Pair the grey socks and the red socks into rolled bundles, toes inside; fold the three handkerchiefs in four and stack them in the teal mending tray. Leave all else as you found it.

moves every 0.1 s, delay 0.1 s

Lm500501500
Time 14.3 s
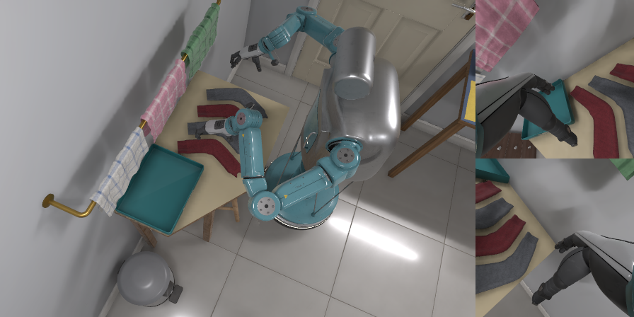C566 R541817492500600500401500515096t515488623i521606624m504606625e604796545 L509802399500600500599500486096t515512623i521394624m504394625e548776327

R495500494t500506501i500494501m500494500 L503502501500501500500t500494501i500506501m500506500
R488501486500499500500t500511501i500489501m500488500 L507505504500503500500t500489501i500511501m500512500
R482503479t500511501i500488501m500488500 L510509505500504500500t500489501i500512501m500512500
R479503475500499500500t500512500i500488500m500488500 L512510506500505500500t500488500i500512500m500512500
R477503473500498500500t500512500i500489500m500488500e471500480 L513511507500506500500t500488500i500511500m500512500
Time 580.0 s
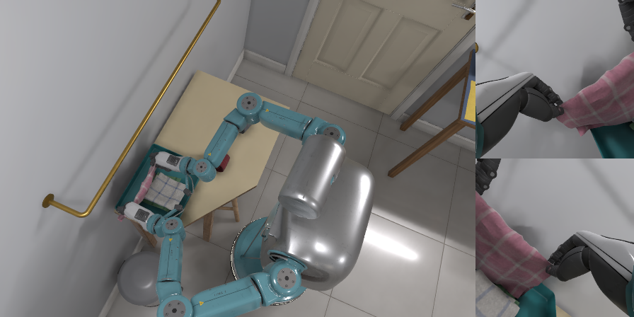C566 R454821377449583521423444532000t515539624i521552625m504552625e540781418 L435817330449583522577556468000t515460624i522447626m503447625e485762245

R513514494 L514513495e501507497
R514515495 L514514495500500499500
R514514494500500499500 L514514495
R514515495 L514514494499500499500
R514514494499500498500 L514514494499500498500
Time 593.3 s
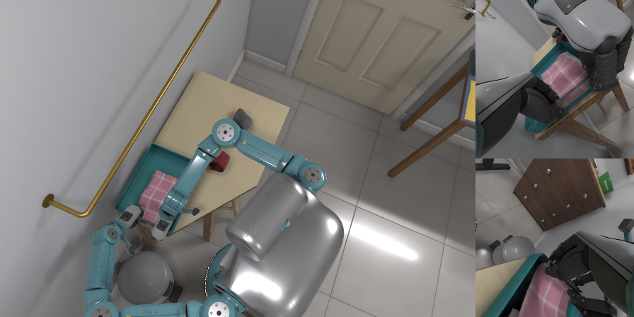C566 R460846322482596523457513411006t515537625i521557625m504557625e518767385 L438846331504599510463511408006t515464624i521442625m504442625e437772242

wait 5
R500499499 L500499500
R500498499 L500498500
R500497499 L500497500
R500496500 L500497500
R499496500 L500496500
R499496500 L500496500
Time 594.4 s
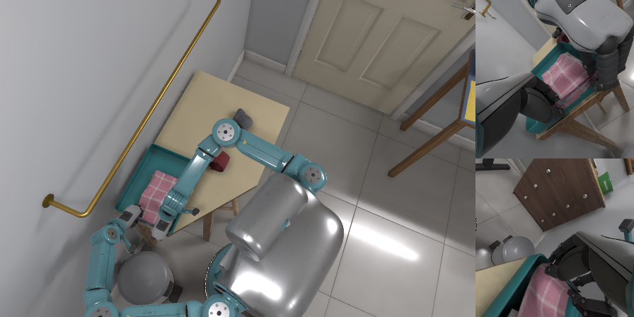C566 R460845321482596523457513411006t515536625i521557625m504557625e518767385 L438845331504599510463511408006t515464624i521443625m504442625e437771241

hold
hold
hold
R500499500 L500502500
R500498500 L500504500
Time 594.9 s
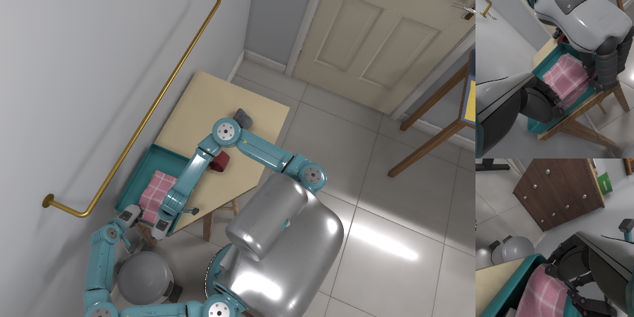C566 R460844321482596523457513411006t515536625i521557625m504557625e518766385 L438844331504599510463511408006t515464624i521443625m504442625e437771241

R500498500 L500505500
R500498500 L500505500
R500497500 L500504500
hold
R501499500
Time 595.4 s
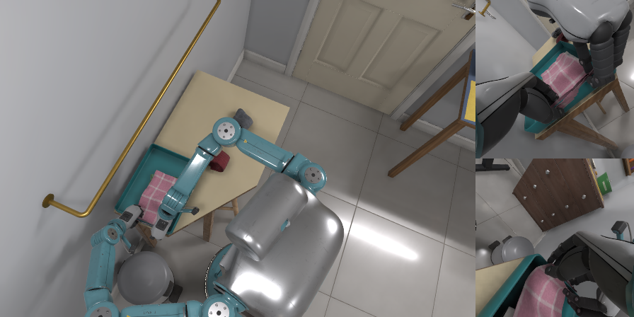C566 R460843321482596523457513411006t515536625i521557625m504557625e518766385 L438847331504599510463511408006t515464624i521443625m504442625e438772241

Rm500501500
R500500500
hold
hold
R500499500t500506500i500495500m500495500 Lt500496500i500505500m500504500
R500498500
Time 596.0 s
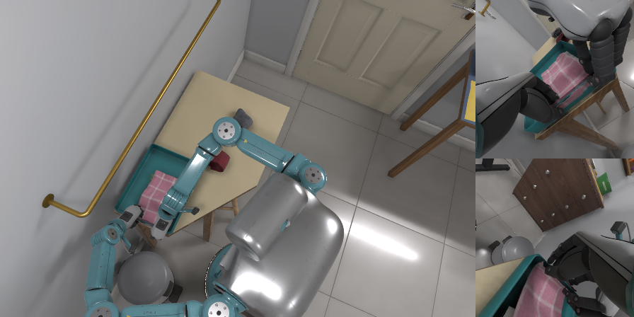C566 R460843321482596523457513411006t515537625i521557625m504558625e518765385 L438847331504599510463511408006t515463624i521443625m504442625e438772241

R500497500t500506500i500495500m500495500 Li500506500m500505500
Rt500506500i500500499m500495500 Lt500501500i500508499m500506500
R500498501t500506499m500495500 Li500508498
R500498501t500503499i500496499m500499499 Li500507498m500507499
R500498501 Lt500497499m500503498
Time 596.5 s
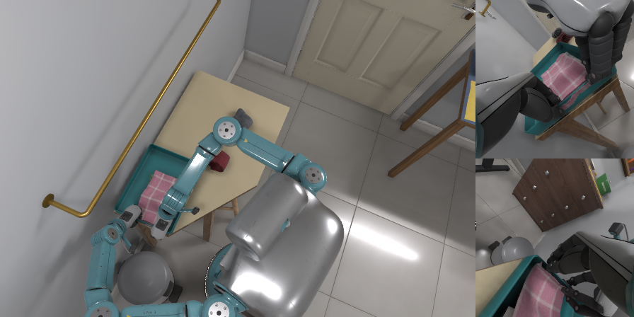C566 R460842321482596523457513411000t515544625i521556625m504553627e518765385 L438846331504599510463511408003t515466625i522448626m504447626e438772242

Lt500494499i499504499
Li499504499m500501499
Rm500499500
hold
L500501500
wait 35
L500500500
L500499500
L500498500
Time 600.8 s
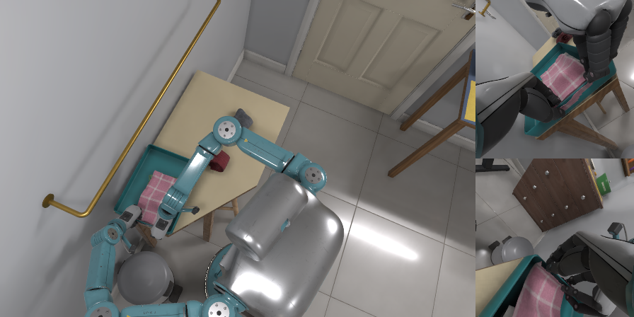C566 R460841321482596523457513411000t515543625i521553626m504551625e518765385 L438846331504599510463510408002t515466625i522448626m504448626e438772241

L500496500t500494498
L500495501
L500495501
hold
hold
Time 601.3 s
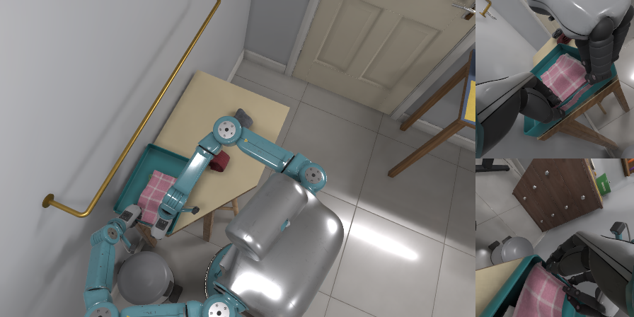C566 R460841321482596523457513411000t515543625i521553626m504551625e518764385 L438845331504599510463510408003t515467625i521449626m504449626e437771241

hold
hold
hold
hold
hold
hold
R500500500
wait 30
L500501500
L500502500t501489498i499507498m500503499
L501503501t501485496i499509497m500504498
L501503502t501484495i499510496
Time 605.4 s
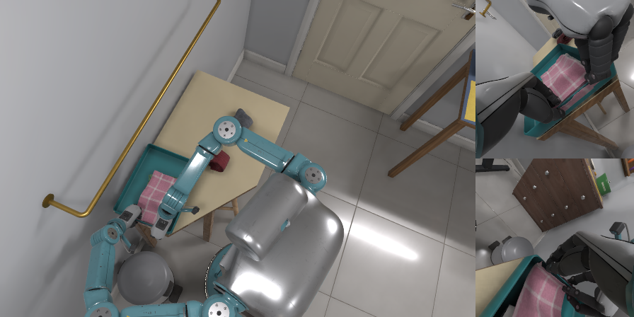C566 R460841321482596523457513411000t515543625i521553626m504551625e518764385 L438845331504599510463511408002t515467625i521449626m504449626e438772241

L501503502m501504498
Lt501484495
L500502500
L500503500
Lm500503498
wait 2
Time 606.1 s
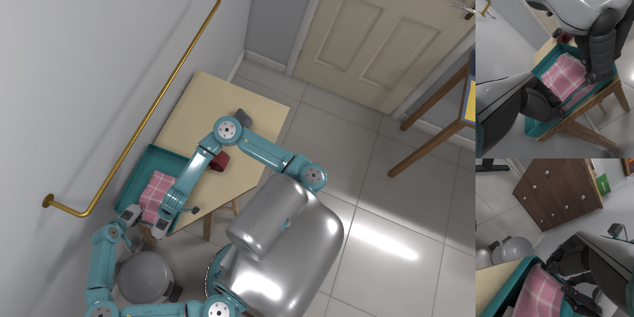C566 R460841321482596523457513411000t515543625i521553626m504551625e518764385 L438846332504599510463511408001t515467626i522451625m504450625e437772242

hold
Rt500501499m500501500
R499499501t500494500i500505500m500507500
Rt501487500i500513500m500512500
Rt500481500i500517500m500516500
Ri500514500m500513500
Rm500509500
R500501500
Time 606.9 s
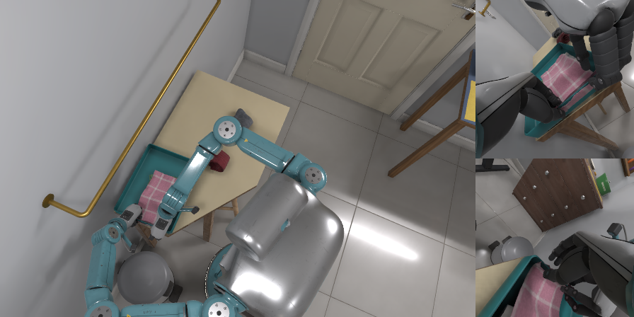C566 R460841322482596523457513411026t515526625i521568626m504567625e519764385 L438846332504599510463511408001t515467626i522451625m504450625e437772242

hold
R500503500
R500504500
hold
hold
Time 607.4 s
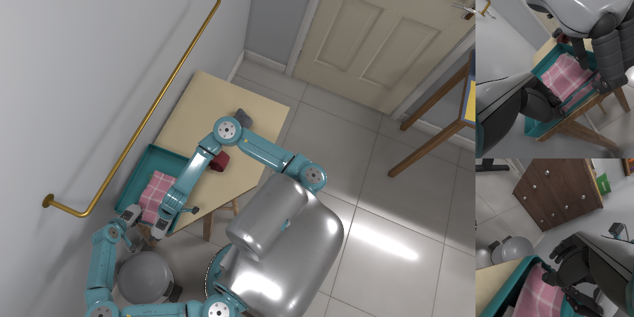C566 R460842322482596523457513411034t515523625i521571626m504571625e518765385 L438846332504599510463511408001t515467626i522451625m504450625e437772242

hold
R500505501
R500510501
R500512501
R500510500
R500507500
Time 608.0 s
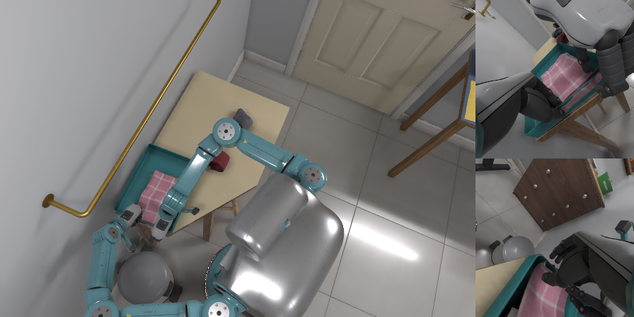C566 R460845322482596523457513411034t515523625i521571626m504571625e518767385 L438846332504599510463511408001t515467626i522451625m504450625e437772242

R500505500
hold
hold
hold
Rt500507500i500494500m500495500
hold
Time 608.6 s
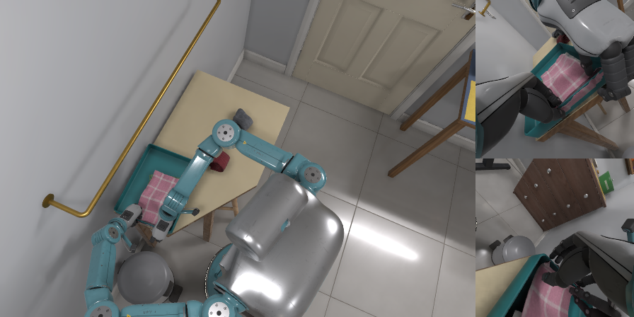C566 R460847322482596523457513411034t515523625i521571626m504571625e518769385 L438846332504599510463511408001t515467626i522451625m504450625e437772242

Ri500494500m500495500
Rt500505500i500494500m500495500
Rt500505500i500494500m500495500
Rt500505500i500494500m500495500
Rt500505500i500494500m500495500
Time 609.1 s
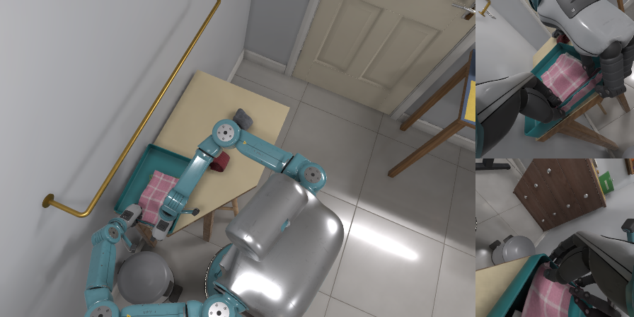C566 R460847322482596523457513411017t515531625i521562626m504564625e518769385 L438846332504599510463511408001t515467626i522451625m504450625e437772242

Rt500505500i500494500m500495500
Rt500505500i500493500m500495500
Rt500505500i500496500m500495500
Rt500506500i499499499m500495500
Rt500508500m500500499
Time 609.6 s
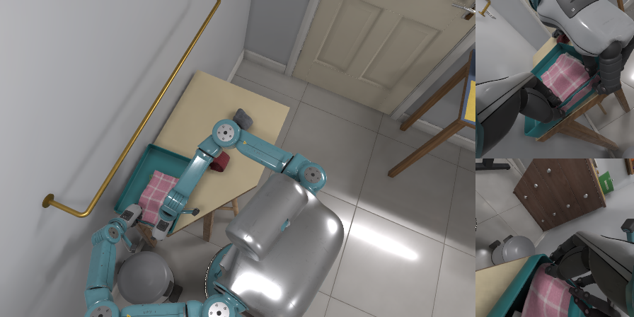C566 R460847322482596523457513411004t515537625i522555627m504557626e518769385 L438846332504599510463511408001t515467625i522451625m504450625e437772242

Rt500508499i500498499m500498499
Rt501505498i500494499
Rt501506498i500492499m500495500
hold
hold
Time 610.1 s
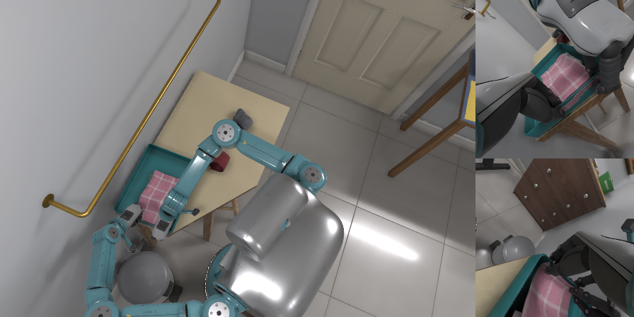C566 R460847322482596523457513411003t515538626i522555627m504556626e518769385 L438846332504599510463511408001t515467625i522451625m504450625e437772242

hold
hold
R499500501
hold
hold
R500500501
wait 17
L500502499
hold
hold
hold
hold
hold
hold
hold
hold
hold
hold
hold
hold
hold
hold
R500499500
R500498500
R499497500
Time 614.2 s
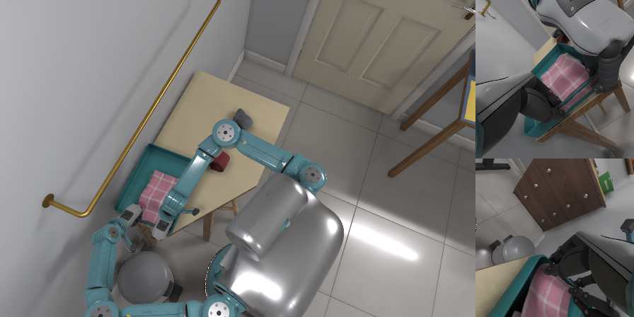C566 R460847322482596523457513411003t515536626i522554627m503555627e518769385 L438846332504599510463511408002t515467625i522450625m504450625e437772242

R499496500m501497498
R500495500
R500494500
R500495500e499493498
R500496500e499494498
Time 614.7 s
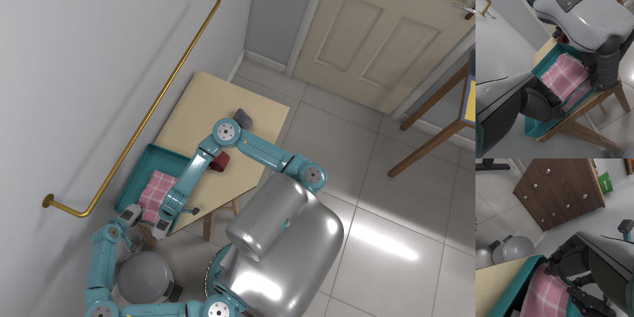C566 R460845322482596523457513411003t515536626i522554627m504555626e518768385 L438846332504599510463511408001t515467625i522450625m504450625e437772242

hold
hold
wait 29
R500497500
R500496499
R500495499
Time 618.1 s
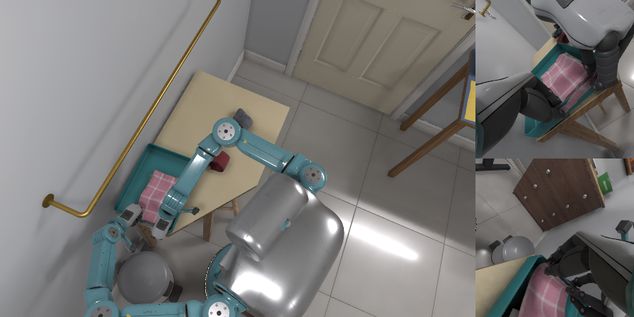C566 R460845322482596523457513411003t515536626i522554627m504555626e518766385 L438846332504599510463511408001t515467625i522450625m504450625e438772242

R500495500
R499495500t500509498
R499495500
R499495500
R499496500
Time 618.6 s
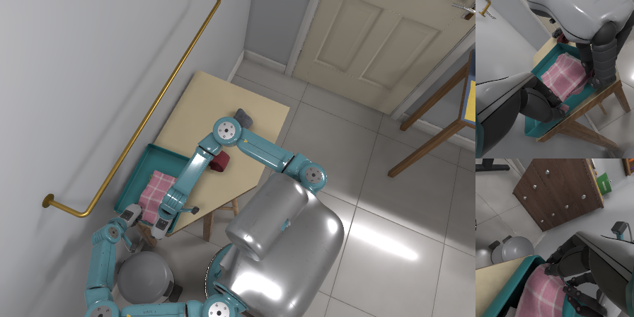C566 R460842322482596523457513411001t515538626i522554627m504554626e518765385 L438846332504599510463511408002t515467625i522450625m504450625e438772242

R500497501
R499497501
R499498501
R498498500
hold
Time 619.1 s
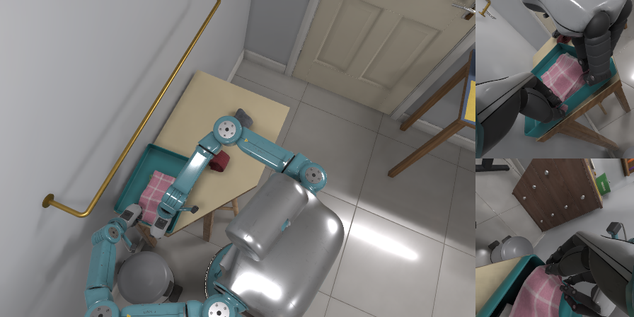C566 R460841322482596523457513411000t514539626i522553626m504554625e519764385 L438846332504599510463511408002t515467625i522450625m504450625e438772242

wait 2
Rt501510497i499493498m500498499 L500501498t501484496i498508497m500503499
Rt501514495i499491496m500496498 L499500497t501489497i499502499m500499500
Rt502516494i499490496 Lt501494499i500496500m500495500
L499500498t500497499i500492501m500495500
L500499499t500496499i500490501m500495500
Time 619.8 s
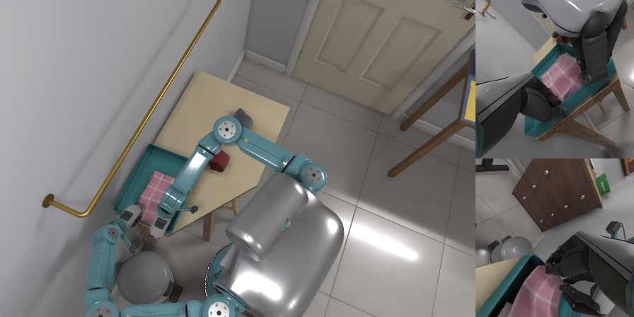C566 R459840322482596523457513411000t514539626i522553626m504553625e518764385 L438846331504599510463510408003t515466625i521449626m504448625e438772242

R500499501 L500498500i500490500m500498500
R500498501 L500497501t501496499i501490499
R500498500 L500496500t501497499i500497499
R500498499t502515495 L500496500i500503499
R500497499 L500496500t500498499
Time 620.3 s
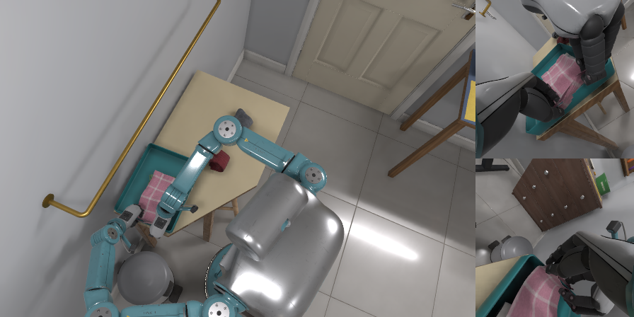C566 R459840322482596523457513411000t514539625i522552626m504553625e519764385 L438845331504599510463511408007t515463625i521438626m504444625e438772241

R500497500 L500496500t500498499
L500497500
R500499500
hold
hold
Li500501500
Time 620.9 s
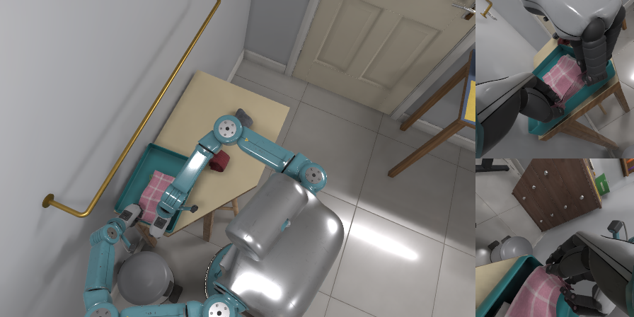C566 R459839322482596523457513411000t514540625i522552626m504553625e519763385 L438844331504599510463511408004t515462624i521443626m504443625e438771241

Lt500499500
L500499500t500501500i500506500m500505500
L500497500i500507499
L500496500t500501500i500508499m500505500
L500497500i500508498m500506499
L500498500m500506500
L500499500t500497499i499503499m500501499
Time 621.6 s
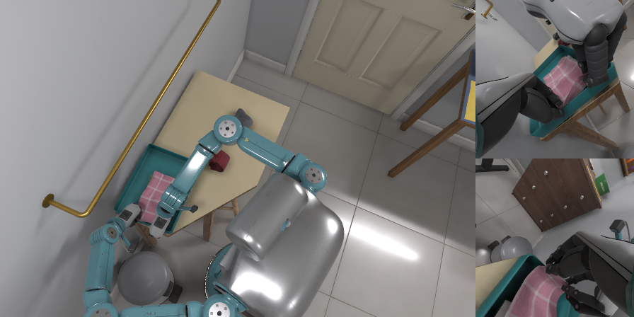C566 R459839322482596523457513411000t514540625i522552626m504553625e519763385 L438842331504599510463511408001t515465625i522449626m504448626e438770241

L500499500t500492498i499505498m500501498
Lt501490498i499505498m500502498
hold
hold
Lt501489497i499505498
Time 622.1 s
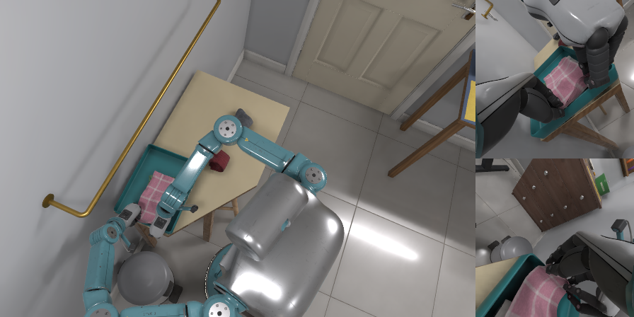C566 R459839322482596523457513411000t514540625i522552626m504553625e519763385 L438842331504599510463511408000t515465625i521452625m504450625e438770241

Lt501488497i499506498m500503499
Lt501487496i499507497
R500498500 L500498500t501486496
R501497500 L500495500i500509497
R501496501501500501500 L500494501m501504498
R501496501 L500494501
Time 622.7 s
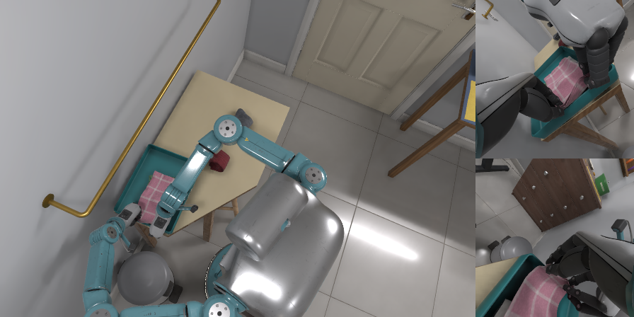C566 R459838322482596523457513411000t514540625i522552626m504553625e519763385 L438841331504599510463510408000t514462625i521450626m504451625e438769240

R501497501 L501494502
R501497500 L501493501t502488496
R501496500500500501500 L501493502
R501496501 L501493502
R501495502 L501494503
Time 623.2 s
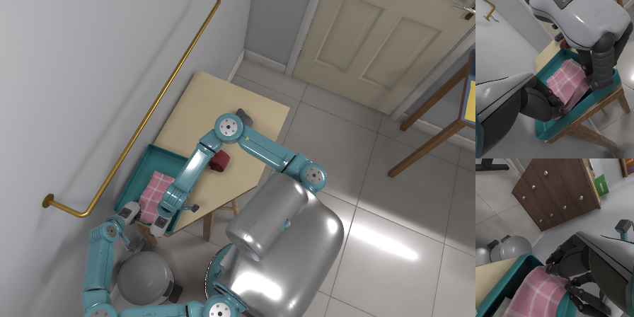C566 R460836322481595524457513411000t514540625i522552626m504553625e519761386 L438837332504599510463510408000t514462625i522452625m504451625e437768240

R501495503500501501500 L501493504500500501500e500492502
R502494503 L502493504e500491502
R503494504501501501500 L502493504e500492502
R503494503501500501500 L502494505
R502494503501500501500 L501493505
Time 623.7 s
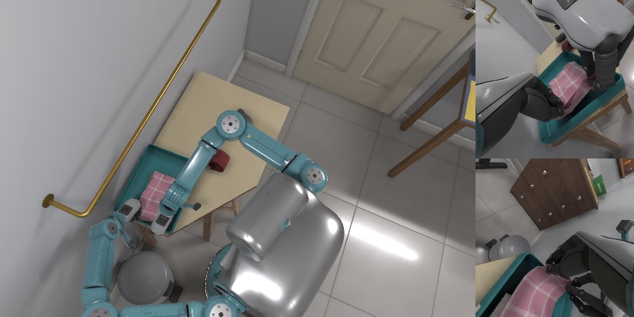C566 R461833324479595524455513411000t514540625i522552626m504553625e521759388 L439834334503599510463510408000t514462625i522453625m504451625e437765242

R502494504 L501493505501500501500
R502494504500501501500 L501493504
L501496503
R501499500
hold
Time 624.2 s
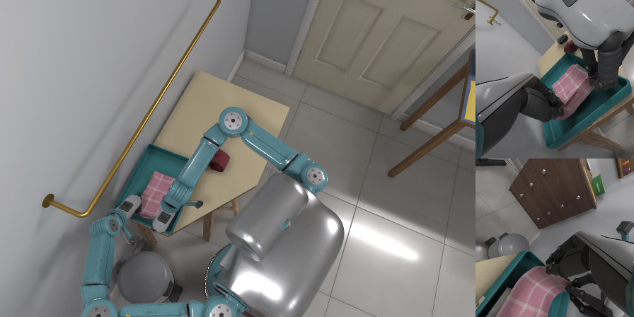C566 R462830325478594525454513412000t514540625i522552626m504553625e522757390 L440831336502599511463511408000t514462625i522453625m504451625e437763243

hold
hold
R502497504500500501500 L502496504499499501500
R504493509500500502500 L503493509499499502500
R505491512500500503500 L504491512499499502500
R505492511499500503500 L504492511499499502500
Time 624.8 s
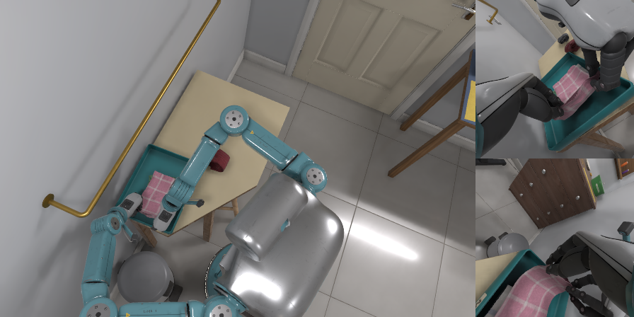C566 R462829327477594525454512412000t514540625i522552626m504553625e524756391 L440829338501600510464510407000t514462625i522453625m504451625e437761245

R504493511499500503500e510493511 L504492511499499502500
R504494512 L504494512499500502500
R505495513499500502500 L504495513499500502500
R505496514499500502500 L505496514498499502500
R506497515499500502500 L506497515498499502500
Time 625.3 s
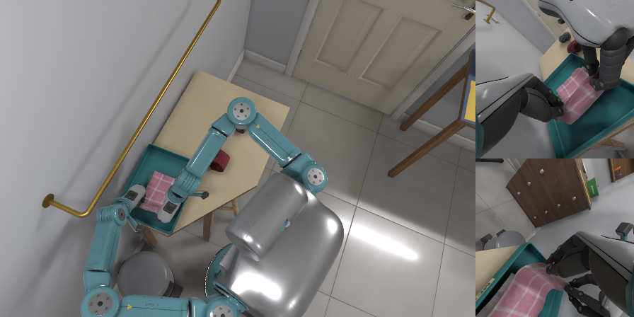C566 R465825333472593524454509412000t514540625i522552626m504553625e529753397 L443826344497600508464507407000t514462625i522453625m504451625e438757251

R506498515499500502500 L505498515498499502500e503490519
R506499515499500502500 L505499515499499502500e504489520
R506500515498500502500 L505499515499499502500e504491519
R506501515498500502500 L506500515498499502500
R505502516498500502500 L505502515498500502500
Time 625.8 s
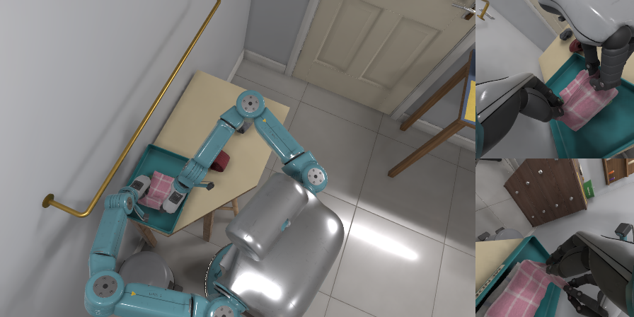C566 R468824341468592522454505412000t514540625i522552626m504554625e537754404 L446824352494600505466502406000t514462625i523452625m504451625e440752261

R505503516498499501500 L505503516498500503500
R506505515498499501500 L506505516497500502500
R506507516498499502500 L506506516497499502500
R506508516497500502500 L506508515497499502500
R506508516497500501500 L506509515498500503500
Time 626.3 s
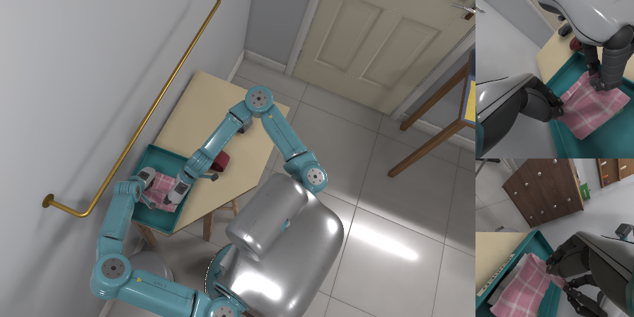C566 R471827349465592518455500411000t514540625i522552626m504553625e545756410 L449827359490599500467497406000t514462625i522453625m504451625e443751271

R506509515497499501500 L506509515497500503500
R505509515497499501500e513502507 L505509515497500502500
R505510514497499501500e510502505 L505510514497500502500
R504510513497499501500 L505510513497499502500e506511516
R504511512497499501500 L504511512497499502500e505515515
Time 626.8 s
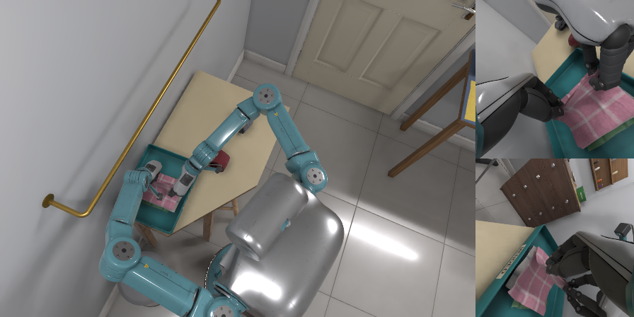C566 R474831357463592512456494410000t514540625i522552626m504554625e552759414 L452831367486599495467490406000t514462625i522453625m504451625e447753282

R504511511497499501500 L503511511497500501500e505516514
R504512510497499501500 L504512511497500501500e506515514
R504511510497499501500 L504512510497499502500
R504511510497498501500 L504512510497499502500
R504512510497498501500 L503512509497500501500
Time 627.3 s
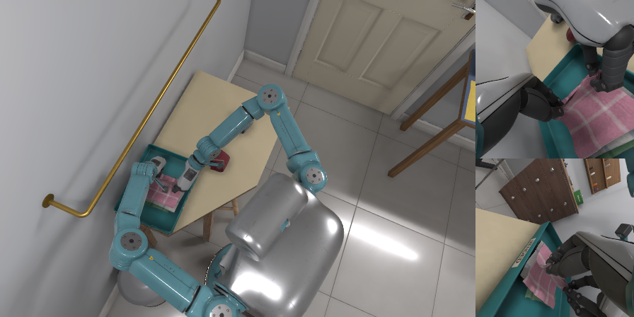C566 R476837362461592506458488410000t513540625i522552626m504554625e557763417 L454837373483598489469484406000t514462625i522453625m504451625e450760290

R503512509497499501500 L503511509497500501500
R502507506498499501500 L502507506
hold
R500500500500500500500
hold
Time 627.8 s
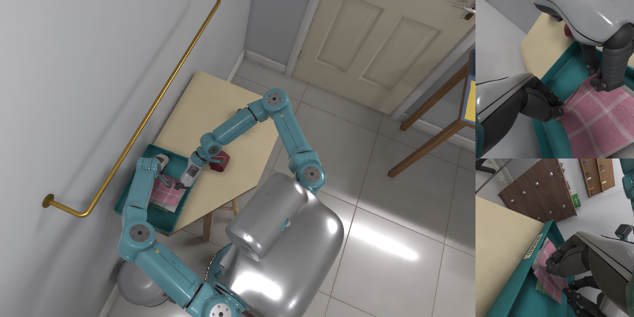C566 R477841366459591502460484410000t513540625i522552626m504554625e562772418 L455842376482597485469479407000t514462625i522453625m504451625e454764295

hold
R500504502 L500504502
R500508503 L500507503
R501509504 L501509504
R501508503 L500508503
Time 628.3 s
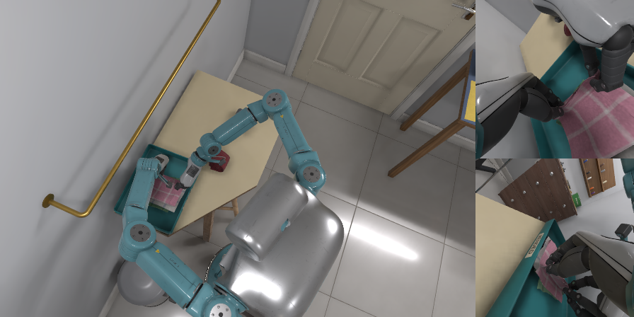C566 R477843366459591502460484410000t513540625i522552626m504554625e562773418 L455843377482597485469480407000t514462625i522453625m504451625e454765296

hold
L500501501
R500500500
hold
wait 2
R501499502t503512496i498492497m500497499 L501500502t502490497i498505498m500502499
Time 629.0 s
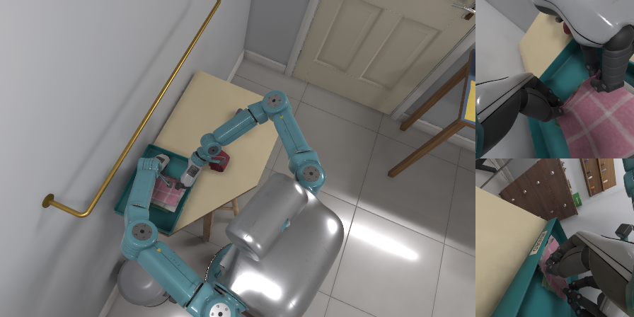C566 R478845367459591502460484410000t513540625i522552626m504554625e563775418 L455845377482597485469480407000t514462625i522453625m504451625e455767297

R502499505t502503498i499501499m500503499 L502499504t502498498i499496500m500494500
R503499506t502491499i499511500m500510500 L502498506t501507500i500486502m500488500
R502498506t502488499i500510499m500512500 L502498507t502510500i500482501m500484501
R502497506t501486500i500514500m500510501 L503498507t501510500i499483499m500487500
R502496507t500492500i500508500m500505500 L503497506t500506500i499490499e503506504
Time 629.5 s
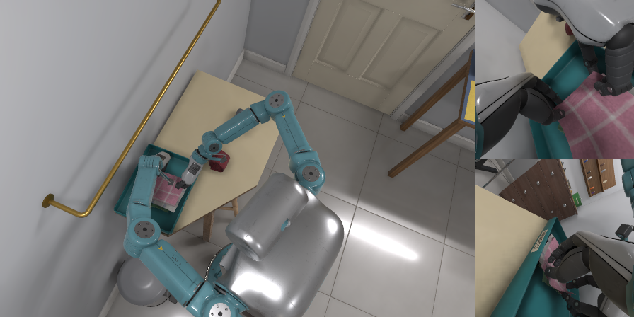C566 R479844369459591502460484410015t515532624i521561625m504563625e565776418 L456844380481597485469480407015t515469624i522440626m504438625e457768298

R502496506t500497500i500504500 L502496505i500496500m500497500e502505502
R502495505 L501495504e501505502
R502491503 L501491502500500499500
R502487502501500499500 L501487500501500499500i500501500
R501485502501501499500e500485501 L500485499501500499500
